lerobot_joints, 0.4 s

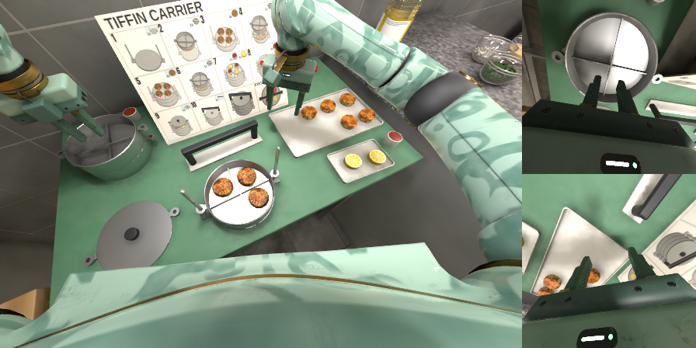R joints 84 21 -66 87 125 -136 -47, 537 -97 94, -1 0 -100, 36 93 0, 66. L joints 119 70 -109 107 129 -106 91, 464 378 115, 0 0 -100, 37 -93 0, 29. Torso joints 270. Base. Camera 158 -5 435, 46 -4 -89, -8 -100 0
{"right_j1.pos": 84.4, "right_j2.pos": 20.7, "right_j3.pos": -65.9, "right_j4.pos": 87.2, "right_j5.pos": 124.9, "right_j6.pos": -136.1, "right_j7.pos": -46.9, "right_grip.pos": 60, "left_j1.pos": 119.4, "left_j2.pos": 69.8, "left_j3.pos": -108.7, "left_j4.pos": 107.2, "left_j5.pos": 129.4, "left_j6.pos": -105.6, "left_j7.pos": 91.2, "left_grip.pos": 26, "t1.pos": 270.4, "forward.pos": 0.0, "left.pos": 0.0, "turn_left.pos": 0.0}

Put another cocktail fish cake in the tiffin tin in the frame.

{"right_j1.pos": 77.1, "right_j2.pos": 24.6, "right_j3.pos": -56.9, "right_j4.pos": 79.1, "right_j5.pos": 114.9, "right_j6.pos": -136.1, "right_j7.pos": -63.4, "right_grip.pos": 60, "left_j1.pos": 119.2, "left_j2.pos": 69.7, "left_j3.pos": -108.8, "left_j4.pos": 107.1, "left_j5.pos": 129.1, "left_j6.pos": -105.4, "left_j7.pos": 91.1, "left_grip.pos": 26, "t1.pos": 271.9, "forward.pos": 0.0, "left.pos": 0.0, "turn_left.pos": 0.0}
